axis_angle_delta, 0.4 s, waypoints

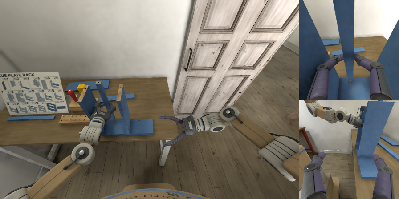R 371 -83 203, 0 97 -24, 100 0 0, 124, tips 0 -71 146, 0 70 147. L 536 223 207, 94 1 -34, 0 -100 -1, 18, tips 0 16 145, 0 -18 146. Base. Camera 93 -3 744, 66 -2 -75, -4 -100 0

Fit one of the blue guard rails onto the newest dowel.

right position: 0.0 0.0 0.0; gripper: 12.4; thumb: 0.0 0.0 0.0; index: 0.0 0.0 0.0
left position: 0.1 -0.2 -0.3; rotation: 0.74 -0.67 0.00 0.7; gripper: 0.3; thumb: 0.0 -3.3 -2.0; index: 0.0 4.9 -3.7
base: 0.0 0.0 0.0
